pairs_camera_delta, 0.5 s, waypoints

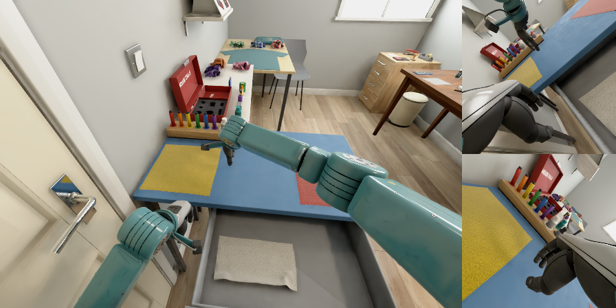R -5 16 716, 1 74 67, -2 -67 74, 30, tips 15 24 124, 21 70 125, 4 69 125. L -128 212 542, 0 74 67, -4 67 -74, 44, tips 15 -17 124, 21 -77 125, 4 -77 125. Base. Head -8 42. Camera 1392, 0 -74 -67

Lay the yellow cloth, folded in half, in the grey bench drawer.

R: position x=+1 y=+0 z=+0 rotation rx=+0.1 ry=+0.0 rz=+0.0 thumb thumb_x=+0 thumb_y=-1 thumb_z=+0 index index_x=+0 index_y=+0 index_z=+0 middle middle_x=+0 middle_y=-1 middle_z=+0 | L: position x=+0 y=+0 z=+0 rotation rx=+0.0 ry=+0.0 rz=+0.0 grip=+1 thumb thumb_x=+0 thumb_y=+0 thumb_z=+0 index index_x=+0 index_y=+0 index_z=+0 middle middle_x=+0 middle_y=+0 middle_z=+0 | base forward=+14 left=+9 turn_left=+6.5 | head pan=-0.1 tilt=+0.0
